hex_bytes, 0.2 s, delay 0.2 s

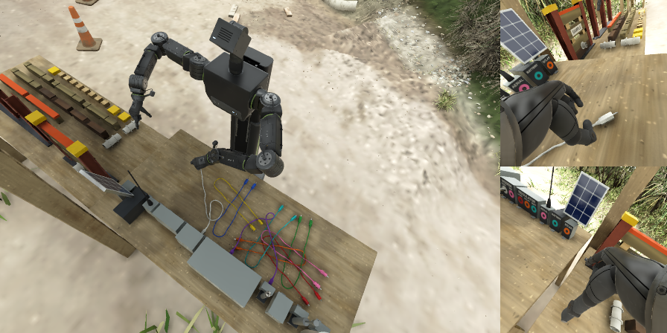R -481 1011 873, 23 97 -13, -48 0 -88, 61, tips 13 -11 103, 13 89 104, 5 37 63, -8 34 56, -18 32 50. L -173 1122 697, -8 94 32, 97 0 23, 16, tips 14 -19 90, 14 -59 91, 5 -36 62, -8 -33 55, -18 -32 50. Base. Camera 1182, 8 85 52, 100 -9 0

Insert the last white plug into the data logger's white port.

8008008008008008004018008008008008008008008008008008008008008008008507F888F7FE817820CEF800800800800800800800800800800800800800800800800800800
